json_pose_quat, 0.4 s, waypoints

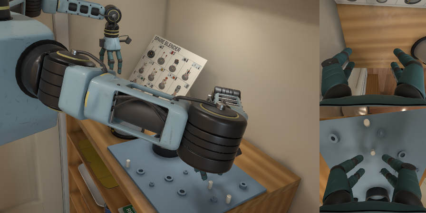R 429 -384 63, -1 1 -100, -93 36 1, 40, tips 18 -28 131, 19 28 131, -19 28 131, -19 -28 131. L 584 233 160, 0 0 -100, -31 -95 0, 91, tips 18 53 131, 19 -54 131, -19 -53 131, -19 53 131. Base. Camera -208 -672 577, 71 55 -44, 65 -75 10
{"right": {"position": [0.429, -0.384, 0.063], "rotation": [0.001, 0.566, -0.824, -0.004], "gripper": 0.040, "thumb": [0.018, -0.028, 0.131], "index": [0.019, 0.028, 0.131], "middle": [-0.019, 0.028, 0.131], "ring": [-0.019, -0.028, 0.131]}, "left": {"position": [0.584, 0.233, 0.160], "rotation": [0.002, 0.988, -0.156, -0.001], "gripper": 0.091, "thumb": [0.018, 0.053, 0.131], "index": [0.019, -0.054, 0.131], "middle": [-0.019, -0.053, 0.131], "ring": [-0.019, 0.053, 0.131]}, "base": [0.000, 0.000, 0.000]}

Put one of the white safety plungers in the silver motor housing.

{"right": {"position": [0.428, -0.385, 0.042], "gripper": 0.030, "thumb": [0.018, -0.024, 0.131], "index": [0.019, 0.023, 0.131], "middle": [-0.019, 0.023, 0.131], "ring": [-0.019, -0.023, 0.131]}, "left": {"rotation": [0.001, 0.987, -0.159, 0.000], "middle": [-0.019, -0.053, 0.132], "ring": [-0.019, 0.053, 0.132]}, "base": [0.000, 0.000, 0.001]}
